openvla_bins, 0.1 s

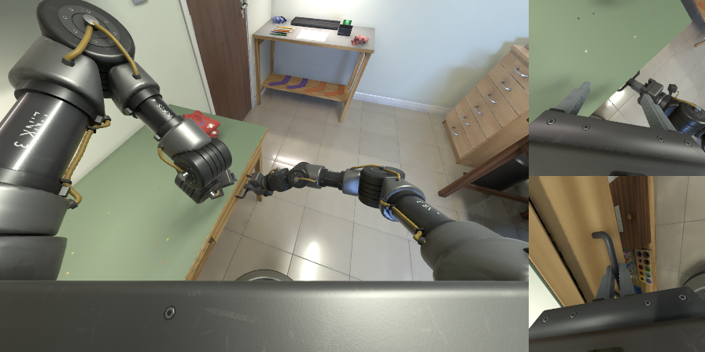R -76 54 808, -70 19 69, 63 62 47, 10. L -148 24 604, 0 5 100, 94 -34 1, 90. Base. Head 0 54. Camera 1382, 0 -58 -81

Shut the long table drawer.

130 129 128 128 129 128 80 128 128 128 128 128 128 209 128 128 128 128 128
